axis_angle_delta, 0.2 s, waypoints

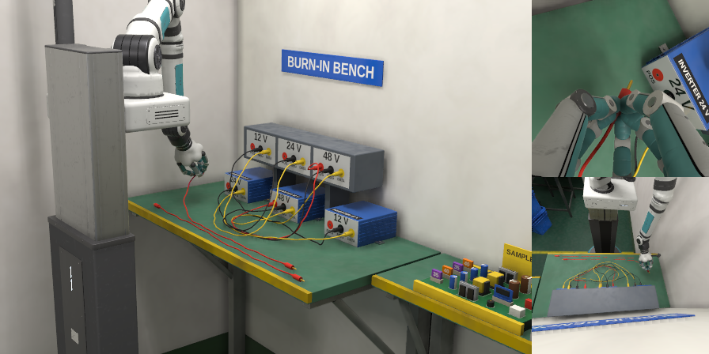R 481 345 117, 57 31 -76, 24 -95 -21, 6, tips 0 -11 145, 10 -4 145, 5 8 145, -5 12 146, -11 -5 146. Base. Camera -895 -1759 752, 60 76 -25, 78 -62 1

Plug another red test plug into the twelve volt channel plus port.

position: 1.8 -2.2 2.9; rotation: 0.00 -0.10 -1.00 6.5; gripper: 0.0; thumb: 0.0 0.3 -0.1; index: -0.5 0.2 -0.3; middle: -0.2 -0.4 -0.2; ring: 0.2 -0.6 -0.3; little: 0.7 0.4 -0.4
base: 0.0 0.0 0.0
